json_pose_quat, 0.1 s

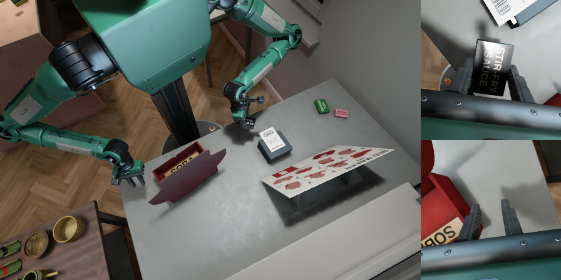R 254 -361 147, 32 -14 -94, -42 -91 -1, 31. L 306 194 148, 21 15 -97, 58 -81 0, 50. Base. Camera 695 -182 1049, -41 19 -89, 58 81 -10
{"right": {"position": [0.254, -0.361, 0.147], "rotation": [0.035, 0.961, -0.213, 0.172], "gripper": 0.031}, "left": {"position": [0.306, 0.194, 0.148], "rotation": [0.038, -0.943, -0.305, -0.126], "gripper": 0.050}, "base": [0.000, 0.000, 0.000]}

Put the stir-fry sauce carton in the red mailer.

{"right": {"rotation": [0.035, 0.961, -0.213, 0.173]}, "left": {"position": [0.289, 0.139, 0.150], "rotation": [0.031, -0.961, -0.242, -0.128], "gripper": 0.049}}
